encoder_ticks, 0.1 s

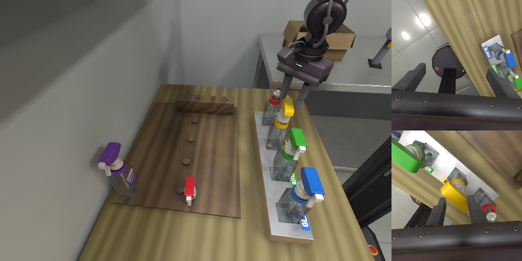R joints 48 119 -71 143 -63 -3 -52, 215 -394 236, 0 0 -100, -20 -98 0, 38. L joints 146 -8 -135 98 -28 49 -159, 441 -51 385, 0 0 -100, 0 -100 0, 110. Torso joints 918. Base. Camera 723 -284 562, -52 -49 -70, -67 74 -2
2597,3401,1238,3671,1326,2014,1452,38,3713,1958,515,3165,1727,2600,238,110,918,0,0,2048

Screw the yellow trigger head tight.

2587,3398,1244,3670,1329,2013,1162,38,3714,1958,515,3165,1727,2601,237,110,917,0,0,2048
